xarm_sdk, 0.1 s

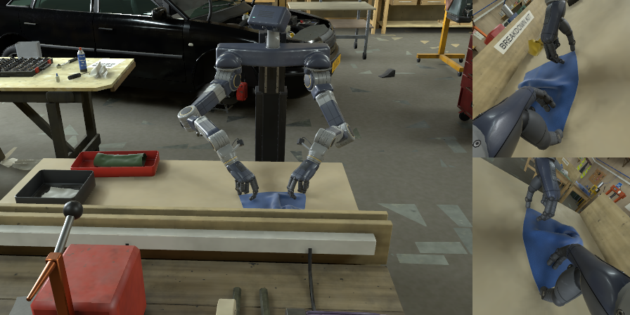R 633 -107 838, 1 1 -100, 56 83 2, 44, tips 15 17 124, 24 76 125, 6 76 126, -10 40 66, -21 39 60. L 616 100 838, 1 -1 -100, -67 74 -2, 45, tips 15 -16 124, 24 -76 125, 6 -76 125, -10 -40 66, -21 -39 60. Base. Camera 2220 -55 1744, -90 -5 -43, -5 100 -1
right.set_servo_cartesian([633.5, -107.2, 838.4, 179.0, 0.1, 146.2])
right.set_gripper_position(391)
right.move_thumb(15.0, 17.2, 124.3)
right.move_index(23.9, 76.5, 125.3)
right.move_middle(5.9, 76.3, 125.6)
right.move_ring(-9.6, 40.3, 66.0)
right.move_little(-21.0, 38.9, 59.7)
left.set_servo_cartesian([615.5, 99.6, 837.6, -179.0, -0.1, -137.8])
left.set_gripper_position(398)
left.move_thumb(15.4, -16.4, 123.8)
left.move_index(24.2, -76.3, 125.1)
left.move_middle(6.2, -76.5, 125.1)
left.move_ring(-10.1, -40.2, 65.8)
left.move_little(-21.3, -38.9, 59.7)
base.move(0.0, 0.0, 0.0)

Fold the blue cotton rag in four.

right.set_servo_cartesian([633.2, -107.3, 837.6, 179.0, 0.1, 146.2])
right.move_thumb(14.5, 17.6, 124.5)
right.move_middle(5.9, 76.4, 126.1)
right.move_ring(-9.7, 40.6, 65.4)
right.move_little(-20.7, 38.9, 59.7)
left.set_servo_cartesian([615.9, 98.7, 836.9, -179.0, -0.1, -137.8])
left.move_thumb(15.1, -15.9, 123.9)
left.move_index(24.2, -76.4, 125.1)
left.move_middle(6.3, -76.5, 125.1)
left.move_ring(-10.2, -40.1, 65.7)
left.move_little(-21.0, -38.9, 59.7)
base.move(0.0, 0.2, 0.0)
